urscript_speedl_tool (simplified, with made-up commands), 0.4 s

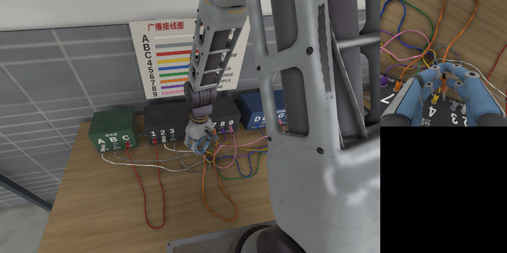R 34 542 397, 2 100 -5, -80 -1 -60, 0, tips 18 -2 147, 18 7 148, -18 11 146, -18 -11 146. Base. Head -10 47. Camera 637, 0 73 69, 100 0 0

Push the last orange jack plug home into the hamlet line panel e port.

speedl(in_tool([0.085, -0.217, 0.005, -0.02, 0.01, 0.33]), a=5)
rq_move(255)
set_thumb([0.000, 0.000, 0.000])
set_index([0.000, 0.000, 0.000])
set_middle([0.000, 0.000, 0.000])
set_ring([0.000, 0.000, 0.000])
set_base([0.000, 0.000, 0.000])
set_head([0.00, 0.00])
